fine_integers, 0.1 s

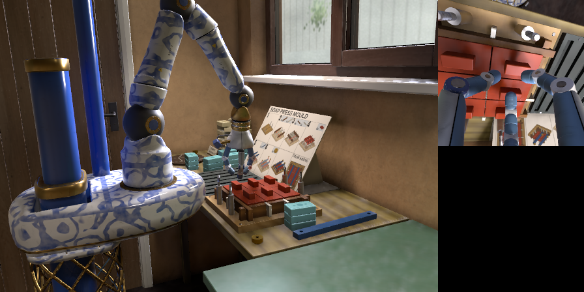R 370 76 112, -1 13 -99, 29 95 12, 32, tips 0 -24 147, 21 12 147, -21 12 146. Base. Camera -98 -1037 468, 33 92 -21, 94 -35 -4
36964,7617,11239,-4521,-30719,-1999,3231,0,-2448,14691,2076,1246,14692,-2064,1183,14638,0,0,0

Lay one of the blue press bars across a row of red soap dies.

37766,6450,11803,-7188,-30147,-1804,4831,0,-3362,14692,2886,1701,14693,-2874,1639,14688,0,7,1
